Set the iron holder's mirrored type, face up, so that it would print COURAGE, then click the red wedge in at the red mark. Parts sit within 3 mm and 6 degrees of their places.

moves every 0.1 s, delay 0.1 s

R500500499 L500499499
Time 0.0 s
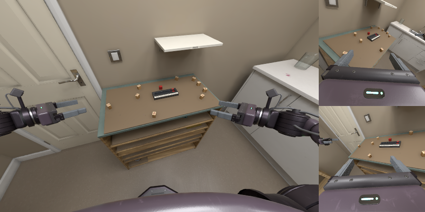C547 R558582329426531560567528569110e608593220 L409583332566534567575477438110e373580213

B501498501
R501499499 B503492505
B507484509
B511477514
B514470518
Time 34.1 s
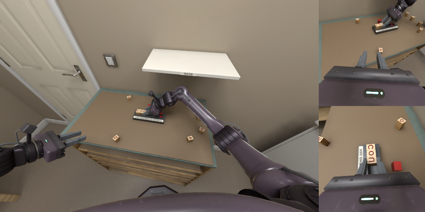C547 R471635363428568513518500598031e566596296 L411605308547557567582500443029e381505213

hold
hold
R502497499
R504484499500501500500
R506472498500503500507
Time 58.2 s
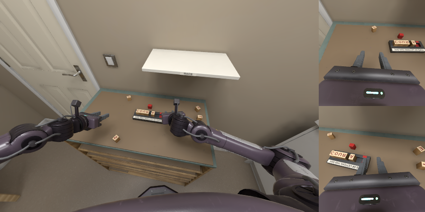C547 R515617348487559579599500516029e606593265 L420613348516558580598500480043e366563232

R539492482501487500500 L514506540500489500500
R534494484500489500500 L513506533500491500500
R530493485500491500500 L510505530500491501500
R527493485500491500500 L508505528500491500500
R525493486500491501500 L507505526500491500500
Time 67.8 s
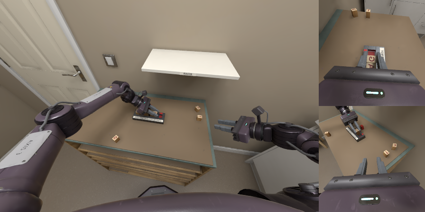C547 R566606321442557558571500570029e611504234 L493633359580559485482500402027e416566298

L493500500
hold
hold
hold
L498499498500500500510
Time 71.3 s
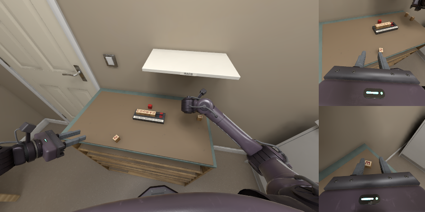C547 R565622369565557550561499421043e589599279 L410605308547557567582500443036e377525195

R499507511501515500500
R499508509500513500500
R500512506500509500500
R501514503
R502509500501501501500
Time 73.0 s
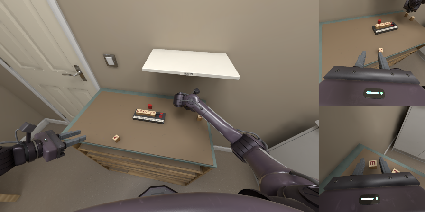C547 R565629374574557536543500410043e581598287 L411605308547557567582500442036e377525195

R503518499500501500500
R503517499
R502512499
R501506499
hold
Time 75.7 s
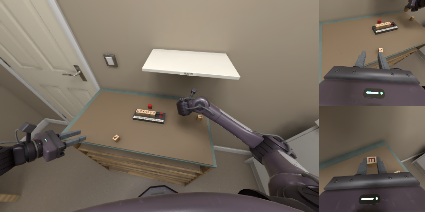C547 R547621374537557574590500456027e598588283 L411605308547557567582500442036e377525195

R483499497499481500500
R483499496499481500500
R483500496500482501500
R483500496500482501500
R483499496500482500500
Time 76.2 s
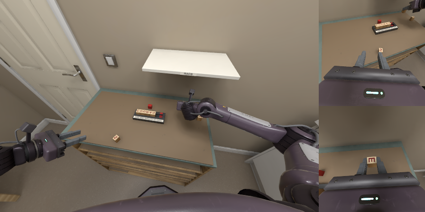C547 R537622372509558581599500489027e608573283 L411605308547557567582500442036e377525195

R483498496500482500500
R482499495500481501500
R482500495500481501500
R483499495501482500500
R483498495501482500500
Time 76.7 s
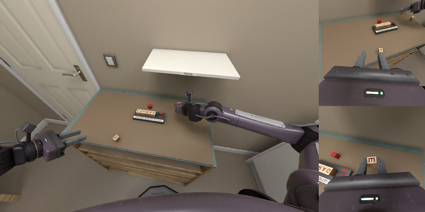C547 R527622370480558579597500525027e612568280 L411605308547557567582500442036e377525195

R482499494500482500500
R483500494500482500500
R484500493500482501500
R484499493500482501500
R483499493500482500500
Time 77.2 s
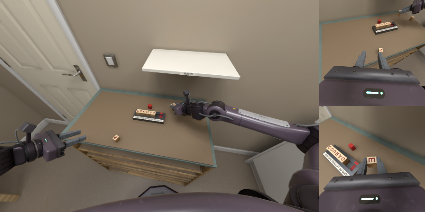C547 R517622367454557567582500557027e613567279 L411605308547557567582500442036e377525195

R483499493500482500500
R483499493500481500500
R484499493499481500500e493496511
R484499492499482500500
R485500492500482500500
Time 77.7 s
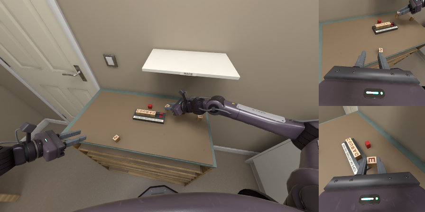C547 R507622364433558546557500582027e610566284 L411605308547557567582500442036e377525195

R484500492500482500500
R485499492500482500500
R486500492500483500500
R487502493500485501500
R488511495500489500500
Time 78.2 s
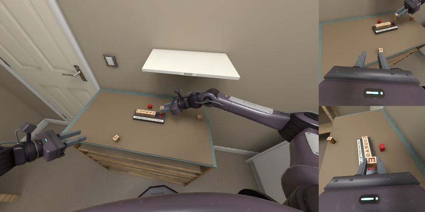C547 R498622360421558521526500597027e603566291 L411605308547557567582500442036e377525195

R490519497500494500500
R494517499
R498511499
R500504499
hold
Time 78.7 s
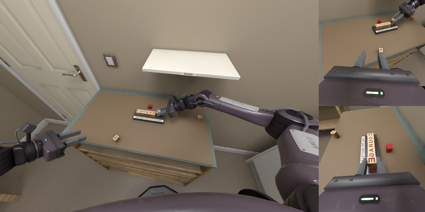C547 R494630359419557515518501598027e599569294 L411605308547557567582500442036e377525195

hold
hold
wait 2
R498501500500499500500
R496503500
R497505500
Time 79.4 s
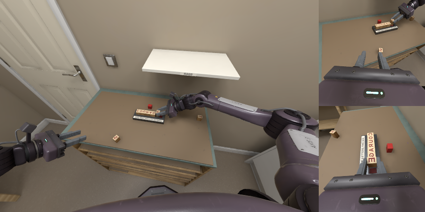C547 R493631360419558514518501598027e598569295 L411605308547557567582500442036e377525195

R499507499
R499508499
R499508499
R499505499
hold
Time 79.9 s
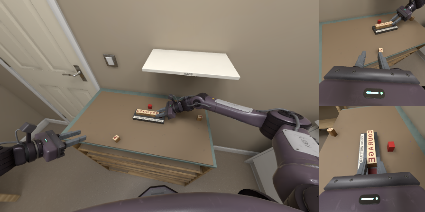C547 R492635360419558514518501598027e597571295 L411605308547557567582500442036e377525195

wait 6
R500499499500500500510
R500499499500500500509
hold
hold
hold
hold
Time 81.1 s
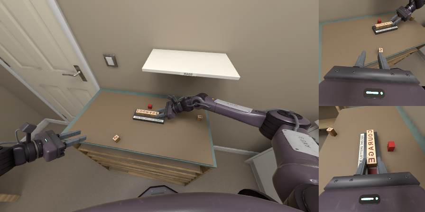C547 R492634360419558514518501598037e596571295 L411605308547557567582500442036e377525195

R502491499 L506501505500499500507
R503476498 L515504515499498500500
R512469494501503500500 L524506524499497501500
R527472486500507500500 L530508531499495501500
R540479479500509500500 L534508534498494501500
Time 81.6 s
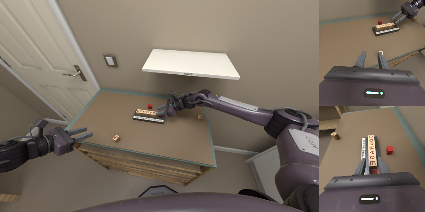C547 R496625358420558517521500598036e605566290 L418608316544558568584500446036e370533205

R545484477500510501500 L535508535498494502500
R546487476500510501500 L534508536499495502500
R546489476500510500500 L533508536499495501500
R546489476500510500500 L532509535498494501500
R545488476500510500500 L533509535498494501500
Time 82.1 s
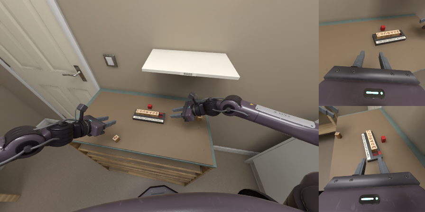C547 R520617345425558533540500592036e622557263 L437613337536561570589500455043e365554234

R546488476500511500500 L534508535499495501500
R546488476500511500500 L533508535499495501500e519527556
R546489475500510500500 L533509535498495501500e524523555
R546488476500510501500e499475445 L533508535498495501500
R545488477500510500500 L533509534498495501500
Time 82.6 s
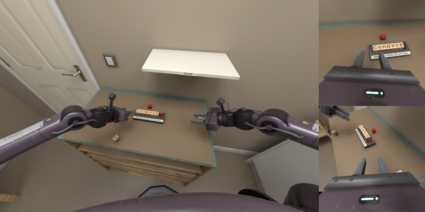C547 R546610332434558548558500581036e626541232 L455618357527565571593500464043e376570264

R543489477500510500500 L533509534499495501500
R537491480500509500500 L532509534499495500500
R527493485500506500500 L531508534498494500500
R515496491500503500500 L529509532498495500500
R505498497 L525510527499496500500
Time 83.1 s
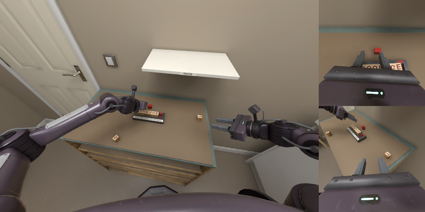C547 R566605322442557558570500571036e619531213 L473623377519568571597500474043e397577285

R500499499 L517511519500497500500
L507513509
L501510502
L499504499
L499501499500500500500
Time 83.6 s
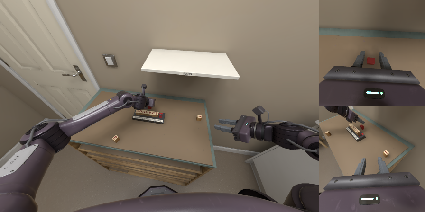C547 R566605321442557558571500571036e619531212 L480629384517568571597500477043e404578289

L499500499
hold
hold
hold
R498499498 L497499498
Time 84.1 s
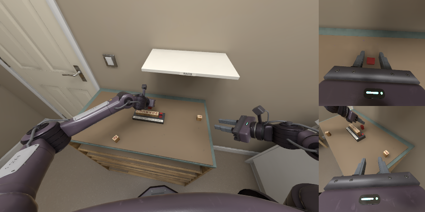C547 R566605321442557558571500571036e619531212 L480630384516568571597500477043e404578289

R498499498 L497499498
hold
R499499499
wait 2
L499507499
L500516499500501500500
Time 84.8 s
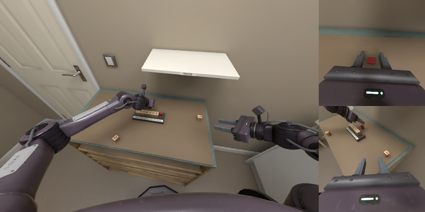C547 R566605321442557558571500571036e619531212 L480630384517568571597500477043e404579289

L500517499
L500512499500501500500
L500506498
hold
L499499499
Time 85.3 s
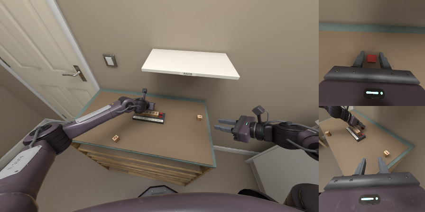C547 R566605321442557558571500571036e619531212 L480637384517569571597500476043e405580288

L498499499501500499476
L499499499
L499500499500500500500
hold
hold
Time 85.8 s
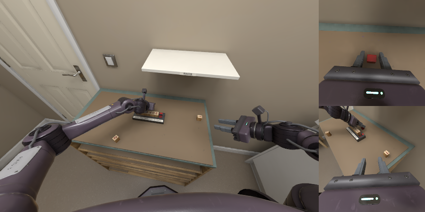C547 R566605321442557558571500571036e619531212 L480637384518568571597500476043e405580288

hold
hold
hold
L499493498
L499479498
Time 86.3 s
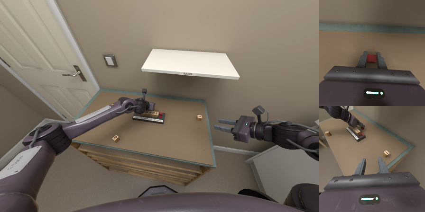C547 R566605321442557558571500571036e619531212 L480637384518568571597500476027e405580288

L500467498500502500490
L504464496500507500500
L507470493500511500500
L509484491500515500500
L510496489500518500500
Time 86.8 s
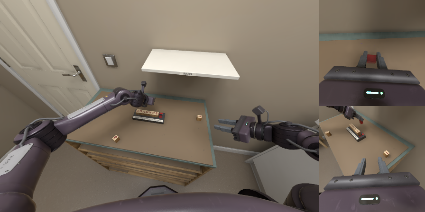C547 R566605321442557558571500571036e619531212 L482621382526568568593500464027e401575289

L511499489500518500500
L511499489500518499500
L511500488500518499500
L510500488500518500500
L510499488500518500500
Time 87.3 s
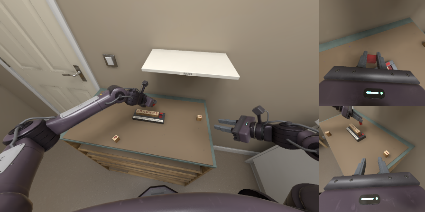C547 R566605321442557558571500571036e619531212 L489621376548568555575500434027e399573288

L510499487500518500500
L510498487500518500500
L509499488499518500500
L509499487500518500500
L510499487500518499500
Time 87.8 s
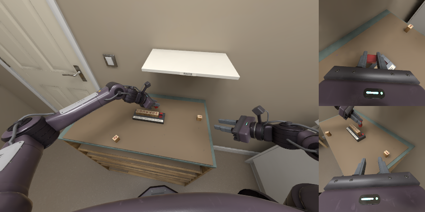C547 R566605321442557558571500571036e619531212 L495621370564568535548500412027e400570290

L509499487500517499500
L509499487500517500500
L508499487500518500500
L508499487500518500500
L508499487500518500500
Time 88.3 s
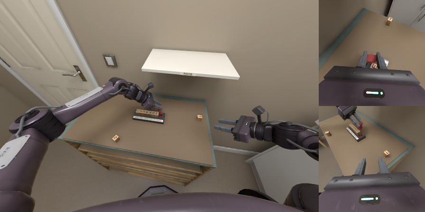C547 R566605321442557558571500571036e619531212 L500621363573568511515500401027e407565295

L508499487500518500500
L507500488500517500500
L504504490500514500500
L499513493500509500500
L495519496500504500500
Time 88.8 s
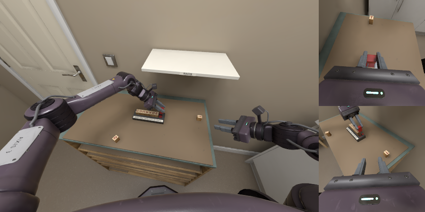C547 R566605321442557558571500571036e619531212 L504623358572568488484500401027e417560300

L495515498
L496508499
L498503499
hold
hold
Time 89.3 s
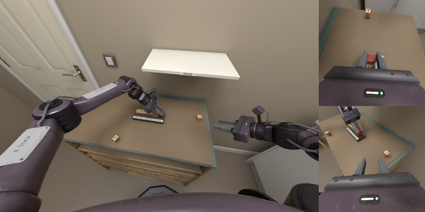C547 R566605321442557558571500571036e619531212 L503629357572568487482500402027e418562300

hold
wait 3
L497501499
L495504499
L495506498
L498507498500501500500
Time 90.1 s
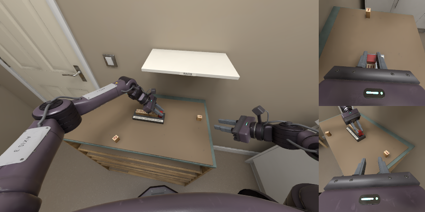C547 R566605321442557558571500571036e619531212 L502631358572568487482500402027e417563300

L499508499
L500508499
L499508498
L498508498
L497509498
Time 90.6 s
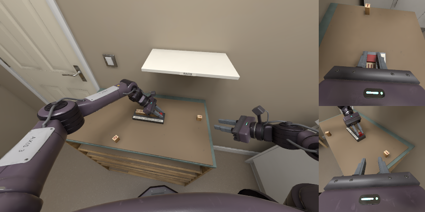C547 R566605321442557558571500571036e619531212 L502634358572568486481500402027e419564300

L498512498
L498513499
hold
hold
L498509499
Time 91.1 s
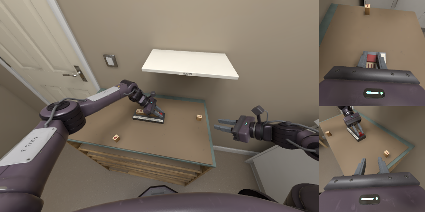C547 R566605322442557558571500571036e619531214 L502635359573567486481501402027e421564302

L497505499
L497501499
L497498499
L497497499
hold
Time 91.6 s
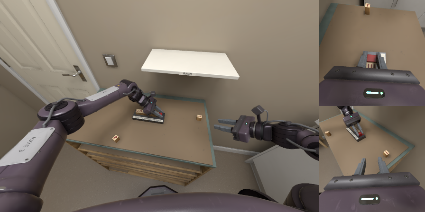C547 R566605321442557558571500571036e619531212 L502635357572568486481500402027e419564300

hold
hold
L499499498500500500500
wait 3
L499499498500500500515
hold
hold
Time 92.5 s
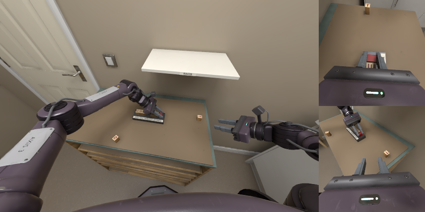C547 R566605321442557558571500571036e619531212 L502635357572568487481501402027e419564300

hold
hold
L499499499
L499498499
L498488499
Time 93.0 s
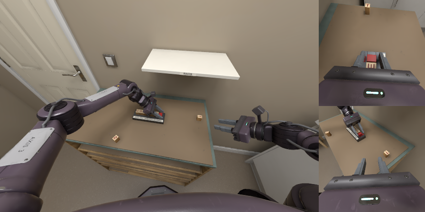C547 R566605321442557558571500571036e619531212 L502634357572568486481500402042e419564300

L498475499500499500500
L498467498
L499465498
L500471499
L500481499
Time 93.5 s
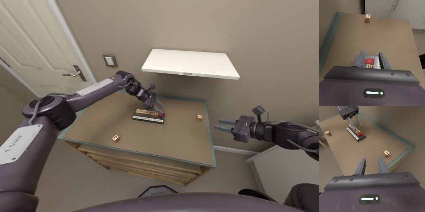C547 R566605321442557558571500571036e619531212 L502619358572568487482500402042e415557300

L499491499
L499497498
hold
L499499498
hold
hold
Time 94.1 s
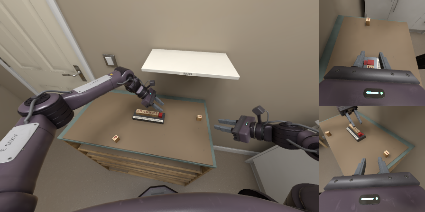C547 R566605321442557558571500571036e619531212 L501617357572568487482500402042e414556300

hold
L500500499
hold
hold
L499499498
hold
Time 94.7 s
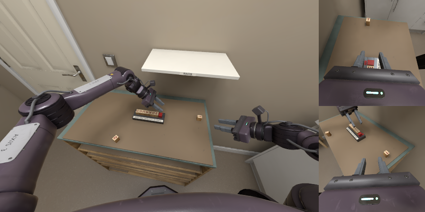C547 R566605321442557558571500571036e619531212 L502617357572568487482500402042e415556300

hold
hold
hold
hold
hold
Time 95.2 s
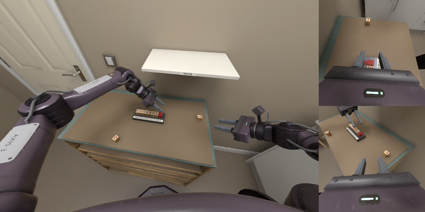C547 R566605321442557558571500571036e619531212 L502617357572568487482500402042e414556300

done
